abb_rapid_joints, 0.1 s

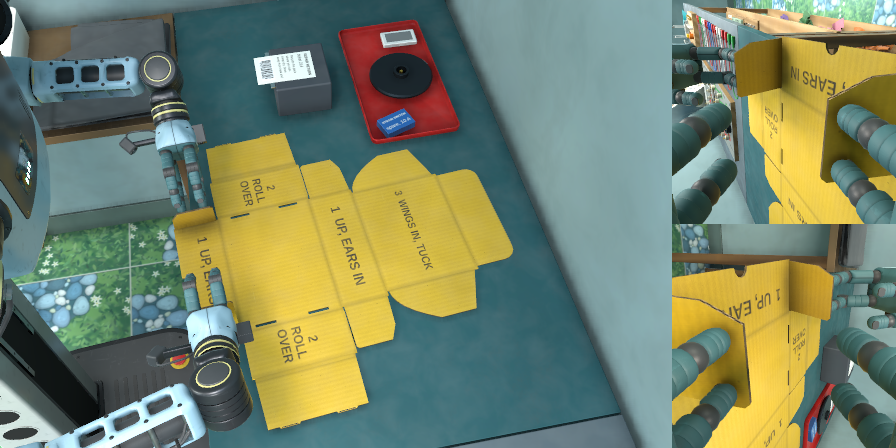R joints -27 24 -3 118 82 -78 -86, 279 -93 104, -1 89 -46, -1 46 89, 58, tips 19 -37 131, 19 37 131, -19 37 131, -19 -37 131. L joints -28 20 0 118 80 -81 -87, 276 95 106, 1 -89 -46, 0 46 -89, 57, tips 18 37 131, 19 -37 131, -19 -37 131, -19 37 131. Torso joints 773. Base. Camera 346 -615 1022, 14 54 -83, 97 -26 -1
T_ROB_R: MoveAbsJ [-26.8,24.4,-2.7,117.6,82.5,-77.6,-86.1], vmax, fine, tool0;
T_ROB_R: g_MoveTo 57.6;
T_ROB_R: Set_thumb [19.1,-37.1,130.5];
T_ROB_R: Set_index [18.6,36.8,130.9];
T_ROB_R: Set_middle [-18.6,36.7,130.9];
T_ROB_R: Set_ring [-18.6,-37.2,131.2];
T_ROB_L: MoveAbsJ [-28.2,20.4,0.2,118.5,80.3,-80.7,-86.6], vmax, fine, tool0;
T_ROB_L: g_MoveTo 57.5;
T_ROB_L: Set_thumb [18.5,37.0,131.2];
T_ROB_L: Set_index [18.6,-36.7,131.2];
T_ROB_L: Set_middle [-18.6,-36.6,131.2];
T_ROB_L: Set_ring [-18.6,37.3,131.1];
Set_torso [772.6];
Set_base [0.0,0.0,0.0];

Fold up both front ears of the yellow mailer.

T_ROB_R: MoveAbsJ [-26.7,24.1,-3.2,117.5,82.3,-77.3,-86.3], vmax, fine, tool0;
T_ROB_R: Set_thumb [19.2,-37.2,130.4];
T_ROB_R: Set_index [18.6,37.1,130.9];
T_ROB_R: Set_middle [-18.6,37.1,130.9];
T_ROB_R: Set_ring [-18.6,-36.7,131.0];
T_ROB_L: MoveAbsJ [-28.2,20.0,-0.2,118.2,80.2,-80.4,-87.0], vmax, fine, tool0;
T_ROB_L: g_MoveTo 57.3;
T_ROB_L: Set_thumb [18.6,36.7,131.1];
T_ROB_L: Set_index [18.6,-36.9,131.2];
T_ROB_L: Set_middle [-18.6,-36.9,131.2];
T_ROB_L: Set_ring [-18.6,37.0,131.4];
